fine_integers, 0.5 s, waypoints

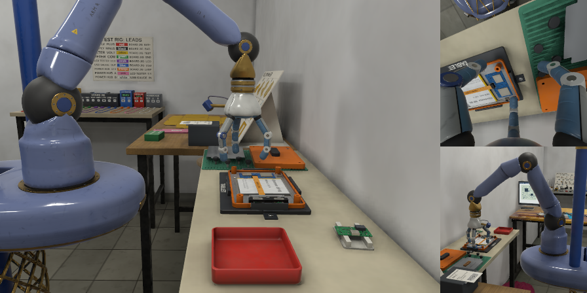R 462 109 858, 0 -3 -100, 75 66 -2, 95, tips 0 -59 147, 47 27 147, -46 27 147. Base. Camera 398 -673 1047, 1 98 -22, 100 -1 1
46233,10906,85841,12809,28483,-447,9515,0,-5902,14699,4660,2721,14708,-4643,2705,14705,0,0,0

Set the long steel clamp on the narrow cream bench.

48282,-1958,85909,5478,30756,-1130,7850,0,-5222,14649,3958,2289,14659,-3928,2281,14655,1,-5,-1
